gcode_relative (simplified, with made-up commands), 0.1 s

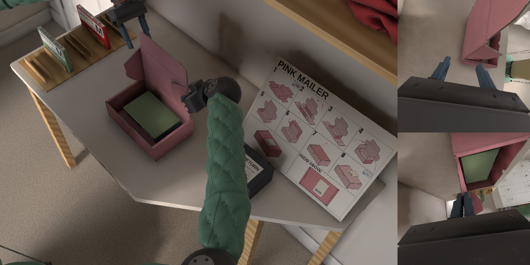R 847 -55 176, -5 71 -70, -100 -7 0, 5. L 866 208 204, -7 -60 -80, -99 -1 10, 60. Base. Camera 348 -704 1185, 36 43 -82, 76 -65 0

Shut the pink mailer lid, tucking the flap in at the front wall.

T1 G91 G1 X0.0 Y0.0 Z0.0 A0.0 B0.0 C0.0 S0.0
T2 G91 G1 X6.1 Y-6.8 Z9.2 A3.1 B1.8 C-0.8 S60.4
